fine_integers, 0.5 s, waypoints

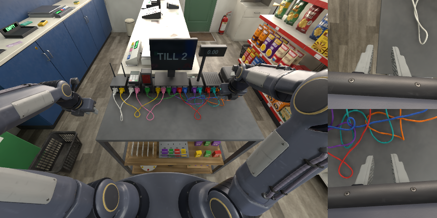R 519 -319 1007, 35 0 -94, 0 -100 0, 29. L 422 352 1010, 34 0 -94, 0 -100 0, 31. Base. Head 0 52. Camera 48 0 1506, 62 0 -79, 0 -100 0
51873,-31866,100664,30878,47,5581,2871,42190,35192,100996,-30904,-48,-5432,3071,0,0,0,-16,9015

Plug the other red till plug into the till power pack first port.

42857,-33629,103489,30901,59,5423,3171,42176,35158,101020,-30900,-48,-5443,3071,28,0,2,-31,8994
